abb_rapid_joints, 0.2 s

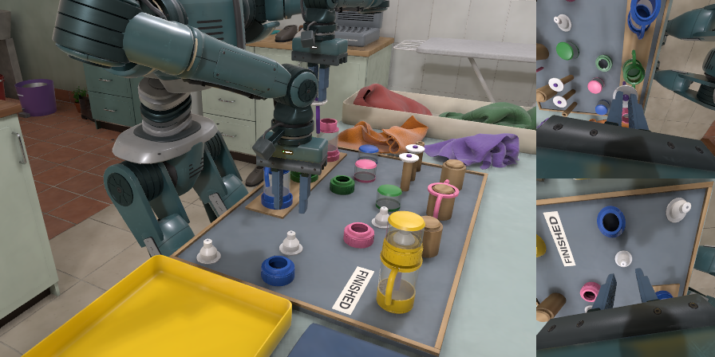R joints 105 51 -121 119 -91 68 -33, 387 -214 902, -1 0 -100, -99 -14 1, 34. L joints 95 31 -85 127 -83 94 0, 312 73 1016, 1 1 -100, -99 12 -1, 11. Torso joints 404. Base. Camera 692 -854 1291, -43 79 -43, 88 48 0
T_ROB_R: MoveAbsJ [104.7,51.1,-121.4,118.6,-90.7,68.2,-33.1], vmax, fine, tool0;
T_ROB_R: g_MoveTo 34.4;
T_ROB_L: MoveAbsJ [94.6,30.9,-84.8,127.1,-82.7,94.1,-0.2], vmax, fine, tool0;
T_ROB_L: g_MoveTo 11.1;
Set_torso [403.5];
Set_base [0.0,0.0,0.0];

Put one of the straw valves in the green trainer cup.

T_ROB_R: MoveAbsJ [101.6,50.8,-122.5,117.1,-93.9,65.8,-33.1], vmax, fine, tool0;
T_ROB_L: MoveAbsJ [91.5,27.8,-87.9,129.2,-87.2,91.6,4.6], vmax, fine, tool0;
T_ROB_L: g_MoveTo 7.0;
Set_base [-0.2,-0.1,0.0];
